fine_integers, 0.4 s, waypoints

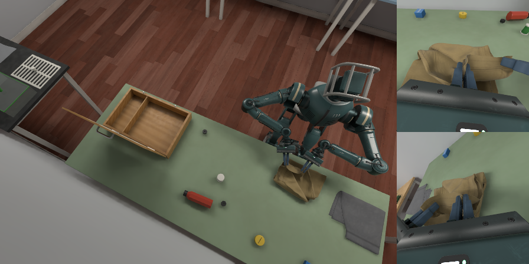R 485 -89 893, 79 42 -45, 25 -88 -40, 5. L 483 24 892, 86 -20 -46, -29 -95 -13, 5. Base. Camera 1057 -434 2235, -36 -19 -91, -44 90 -1
48522,-8913,89264,-23247,-317,-12776,459,48258,2447,89212,26057,-4945,16031,496,0,0,0

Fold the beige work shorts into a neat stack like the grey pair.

47904,-9156,89255,-23157,-209,-12865,3519,47762,2794,89189,26015,-4920,16203,3547,-27,0,0
